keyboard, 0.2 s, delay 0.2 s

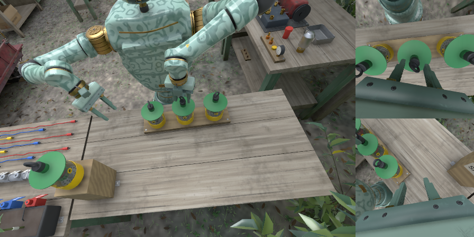R -348 522 355, 43 88 -20, -43 0 -90, 46. L -51 573 435, 0 100 0, 97 0 -25, 48. Base. Camera 1581, -11 86 50, 99 12 0

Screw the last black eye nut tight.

L> q18 x40
